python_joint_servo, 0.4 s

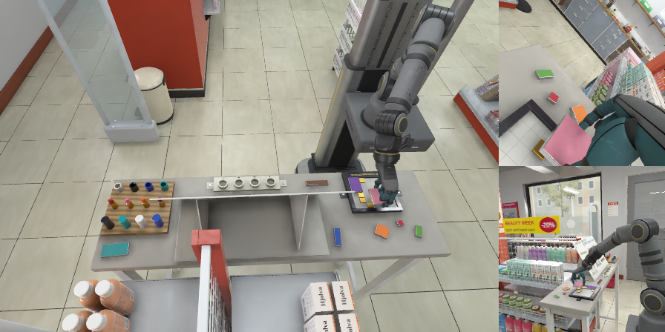R joints 18 6 -11 115 38 31 -58, 469 -156 913, 0 -1 -100, 100 1 0, 33, tips 13 7 105, 13 69 106, 5 37 57. Torso joints 456. Base. Camera 879 -552 1631, -59 2 -81, 3 100 1
arm.servo_j([0.323, 0.113, -0.195, 2.005, 0.669, 0.538, -1.021])
arm.gripper.move(0.033)
arm.move_thumb(0.013, 0.007, 0.105)
arm.move_index(0.013, 0.069, 0.106)
arm.move_middle(0.005, 0.037, 0.057)
torso.move(0.456)
base.move(0.000, 0.000, 0.000)

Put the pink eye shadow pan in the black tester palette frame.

arm.servo_j([0.293, -0.049, -0.186, 2.260, 0.696, 0.442, -1.060])
arm.gripper.move(0.019)
arm.move_thumb(0.013, 0.010, 0.105)
arm.move_index(0.013, 0.065, 0.105)
